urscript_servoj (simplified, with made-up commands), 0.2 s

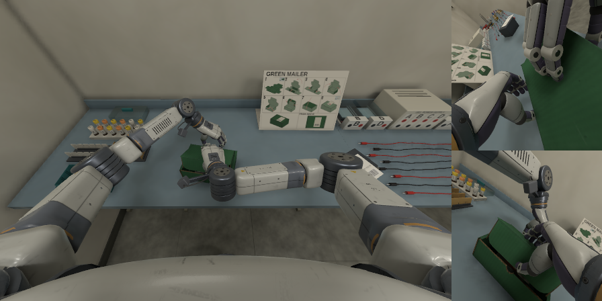R joints 58 18 -94 116 -3 -84 93, 476 77 116, 36 20 -91, 91 15 39, 59, tips 16 11 124, 21 85 125, 4 85 125, -13 81 122, -28 83 109. L joints 58 21 -60 65 89 -73 -65, 594 58 68, 0 0 -100, 10 99 0, 50, tips 14 -15 124, 21 -79 125, 4 -80 125, -13 -80 122, -27 -82 109. Torso joints 731. Base. Head 0 52. Camera 125 0 636, 62 0 -79, 0 -100 0
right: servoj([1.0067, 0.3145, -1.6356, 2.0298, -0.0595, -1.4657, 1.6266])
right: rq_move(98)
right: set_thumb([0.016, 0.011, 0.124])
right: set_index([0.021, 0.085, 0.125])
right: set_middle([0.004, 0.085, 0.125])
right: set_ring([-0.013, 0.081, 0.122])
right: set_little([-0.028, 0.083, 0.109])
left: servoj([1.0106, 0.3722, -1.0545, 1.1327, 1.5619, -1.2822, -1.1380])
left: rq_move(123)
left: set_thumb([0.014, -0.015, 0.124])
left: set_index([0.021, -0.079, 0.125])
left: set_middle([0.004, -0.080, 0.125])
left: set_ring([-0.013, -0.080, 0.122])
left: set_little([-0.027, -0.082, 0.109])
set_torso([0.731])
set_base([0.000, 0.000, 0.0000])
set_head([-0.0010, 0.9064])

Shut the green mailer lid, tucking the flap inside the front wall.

right: servoj([1.0090, 0.3136, -1.6141, 2.0071, 0.0079, -1.4454, 1.6078])
right: rq_move(143)
right: set_thumb([0.016, 0.018, 0.124])
right: set_index([0.021, 0.081, 0.125])
right: set_middle([0.004, 0.083, 0.125])
right: set_ring([-0.013, 0.079, 0.122])
right: set_little([-0.028, 0.081, 0.109])
left: servoj([1.0106, 0.3707, -1.0545, 1.1284, 1.5631, -1.2833, -1.1419])
left: rq_move(121)
left: set_thumb([0.015, -0.014, 0.124])
set_base([0.000, 0.000, -0.0003])
set_head([-0.0030, 0.9066])
